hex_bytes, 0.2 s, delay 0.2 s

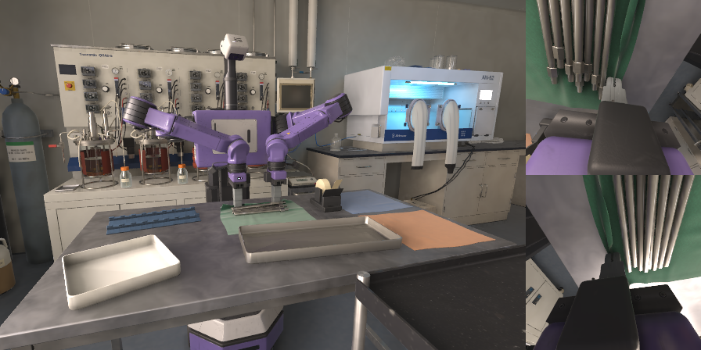R -94 317 1017, 0 100 0, 29 0 -96, 2. L 50 317 1057, -1 100 0, -29 0 96, 2. Base. Camera 330, 0 20 98, 100 0 0

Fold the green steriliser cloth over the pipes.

8018097D3800800800F7A7FE7F47CD800800800F71800800800
